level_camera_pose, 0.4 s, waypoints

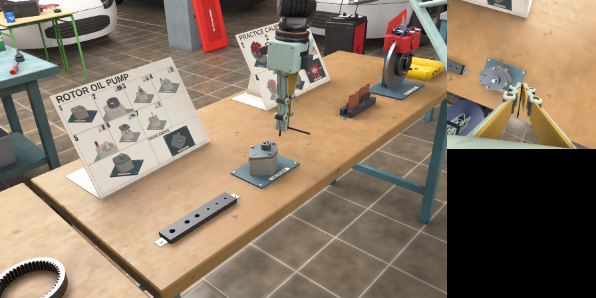R 142 530 1132, -9 100 -3, 55 8 83, 4. Base. Camera 644, -3 47 88, 100 6 0
R536632533491600497555508583004 B500500500

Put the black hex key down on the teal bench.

R548645556467594499559521578000
